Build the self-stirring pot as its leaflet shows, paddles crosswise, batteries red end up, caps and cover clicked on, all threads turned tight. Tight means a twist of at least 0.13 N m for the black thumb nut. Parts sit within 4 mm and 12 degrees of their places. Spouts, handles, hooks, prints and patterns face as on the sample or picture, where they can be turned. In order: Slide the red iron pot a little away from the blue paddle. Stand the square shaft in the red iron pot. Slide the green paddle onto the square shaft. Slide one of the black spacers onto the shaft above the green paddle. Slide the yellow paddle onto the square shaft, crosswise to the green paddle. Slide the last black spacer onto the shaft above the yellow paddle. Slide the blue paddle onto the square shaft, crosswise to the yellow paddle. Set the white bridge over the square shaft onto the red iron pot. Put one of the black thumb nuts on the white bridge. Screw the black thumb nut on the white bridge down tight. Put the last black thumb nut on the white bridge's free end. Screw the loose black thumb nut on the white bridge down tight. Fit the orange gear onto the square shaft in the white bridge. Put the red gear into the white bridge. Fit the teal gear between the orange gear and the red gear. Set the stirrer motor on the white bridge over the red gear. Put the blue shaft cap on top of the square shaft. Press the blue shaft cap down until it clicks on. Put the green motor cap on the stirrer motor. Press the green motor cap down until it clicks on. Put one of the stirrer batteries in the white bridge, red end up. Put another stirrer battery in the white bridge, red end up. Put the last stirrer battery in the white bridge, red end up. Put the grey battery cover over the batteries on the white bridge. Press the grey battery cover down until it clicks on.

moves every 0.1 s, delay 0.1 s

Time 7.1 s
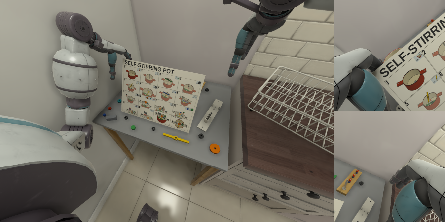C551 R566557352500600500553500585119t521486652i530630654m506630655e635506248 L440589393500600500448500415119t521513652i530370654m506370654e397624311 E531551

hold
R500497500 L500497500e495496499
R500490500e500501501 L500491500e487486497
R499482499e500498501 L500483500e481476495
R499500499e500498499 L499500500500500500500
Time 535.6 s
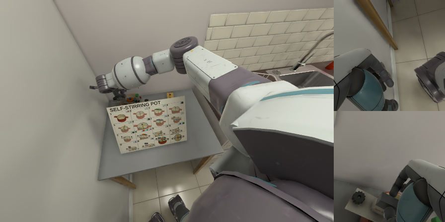C551 R418653410500600507516493598014t524533633i526579635m509555581e521560371 L449745204527589464553455428030t521467653i530417654m506417655e478627111 E464551

R500490499499500500500m500500507
R500486500498500500500m500499506
R500488500497500499500
R500492500m500500502
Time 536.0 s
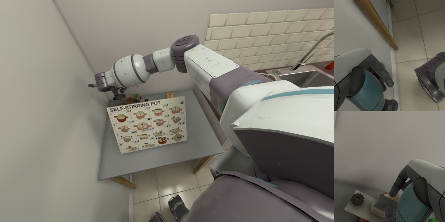C551 R418650409500600506516494598012t524535633i526581635m509554590e522558371 L449745204527589464553455428030t521467653i530417654m506417655e478627111 E464551

hold
R500500500
hold
Rt500501500i500498500
Rt500505500i500495500
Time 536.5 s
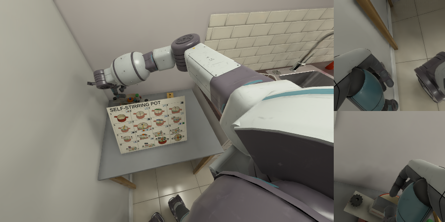C551 R418648409501600504516496599012t524535633i526581635m509554592e522557372 L449745204527589464553455428030t521467653i530417654m506417655e478627111 E464551

hold
Ri501495500
Ri501495500
Rt500501500i501495500
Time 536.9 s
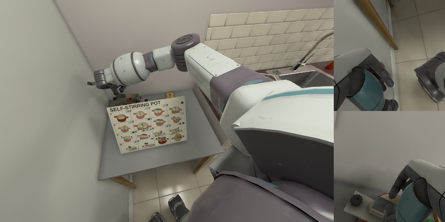C551 R418648409501600504516496599005t524540633i527575636m509554592e522557372 L449745204527589464553455428030t521467653i530417654m506417655e478627111 E464551

Rt500503500i500495500
Rt500504500i500495500
Rt500504500i501495500
Rt500504500i501496500
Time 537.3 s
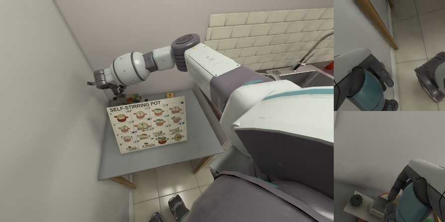C551 R418648409501600504516496599000t524543633i527568636m509554592e522557372 L449745204527589464553455428030t521467653i530417654m506417655e478627111 E464551

Rt500504500
Rt500504500i500499500
Rt500504500
Rt500505500
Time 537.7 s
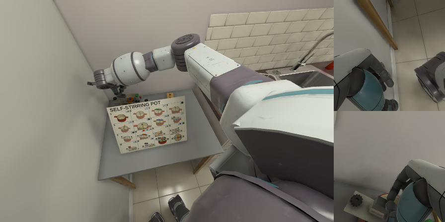C551 R418648409501600504516496599000t524547633i528566636m509554592e522557372 L449745204527589464553455428030t521467653i530417654m506417655e478627111 E464551

Rt500501499i500497499
Rt500501499m500500497
Rm500500496
Rm500500496
Rm500500497
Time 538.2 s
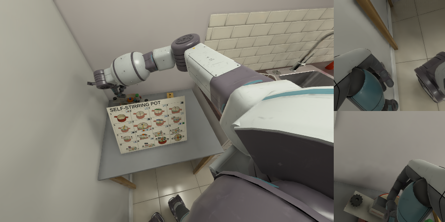C551 R418648409501600504516496599000t524548633i528565636m509554590e522557372 L449745204527589464553455428030t521467653i530417654m506417655e478627111 E464551

R500502500m500500497
R500504500
R500506500
R500506500
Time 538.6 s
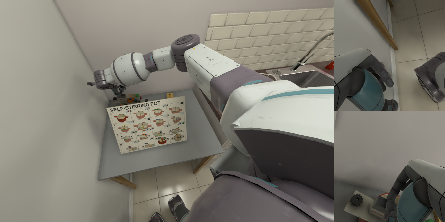C551 R418649409501600504516496599000t524548633i528565636m509554586e522558371 L449745204527589464553455428030t521467653i530417654m506417655e478627111 E464551

R500506500
R500507500i500499499
R500508500t501509496i501493496
R500509500t503516491i503486491m500500499e498501499
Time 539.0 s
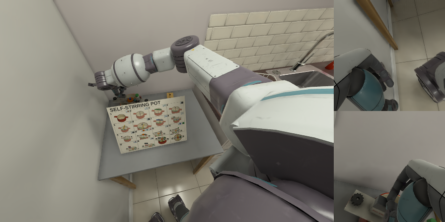C551 R418650410501600504516496599000t524548633i528564635m509554586e522559372 L449745205527589464553455428030t521467653i530417654m506417655e477627111 E464551

R500511500t504521488i504482488m500500497e497502499
R500513500t504520489m500500496e498504499
R500515500m500500496
R500517500m500501497
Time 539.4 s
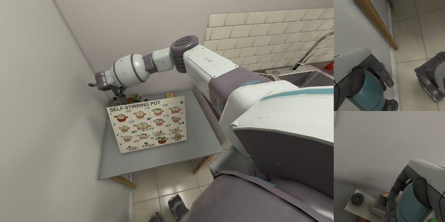C551 R417651410500600505516495599000t524550632i528563633m509555583e521559372 L449746205527589464553455428030t521467653i530417654m506417655e477628112 E464551

R500519500m500501498
R500521500m500501498
R500524500499500499500
R498503503500500500500 L499500502
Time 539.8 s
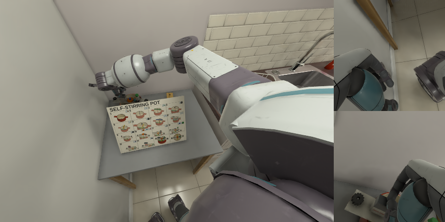C551 R417651411500600505516495599000t524550631i528564633m509556579e520559372 L449746205527589464553455428030t521467653i530417654m506417655e477628112 E464551

hold
R498503503500500499500
hold
hold
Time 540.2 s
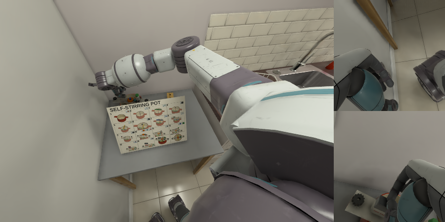C551 R417650410499600504516496599000t523550632i528563633m509556579e522559371 L450745204527589463553455428030t521467653i530417654m506417655e478627110 E464551

hold
R500496501t504517490i503484490
R503487501t502505497i500498497m500499505e504489501
R515480502500498500500t501487501i498518501m500499510e519484505
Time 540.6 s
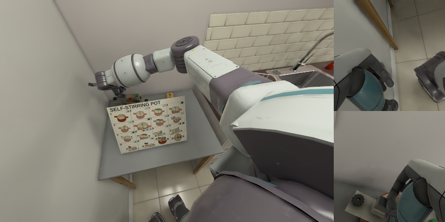C551 R417650410500600504516496599000t524550632i528563634m509556579e522559371 L449746204527589464553455428030t521467653i530417654m506417655e478627111 E464551

R530479503500495500500t501478501i497525502m500501509e536483507
R539485504500490500500t500477502i497520502m500500508e548486508
R538485505500485500500i498512500m500499505e552485507
R534489504499483499500e551487504
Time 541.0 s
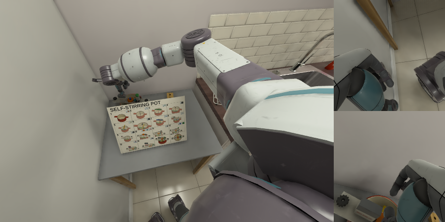C551 R427642412499600505509495599020t524530633i525586635m509555589e535553374 L449746205527589464553455428030t521467653i530417654m506417655e478628111 E464551

R530491503499483499500e548489502
R526489503499482500500e546489499
R526491503499482500500e544491497
R526490503499483500500e543491496
